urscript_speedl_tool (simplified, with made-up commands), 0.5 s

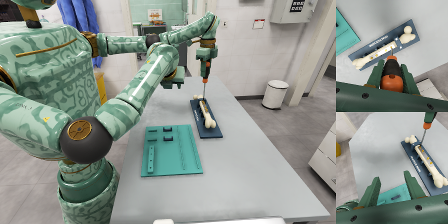R 6 275 621, 12 71 69, 99 -1 -17, 50. L 171 280 768, 2 100 1, 65 -2 76, 33. Base. Camera 1345, -2 54 84, 100 3 0

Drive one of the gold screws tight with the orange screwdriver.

right: speedl(in_tool([0.000, 0.000, 0.000, 0.00, 0.00, 0.00]), a=5)
right: rq_move(140)
left: speedl(in_tool([0.000, 0.000, -0.004, 0.01, 0.01, -1.96]), a=5)
left: rq_move(255)
set_base([0.000, 0.000, 0.000])
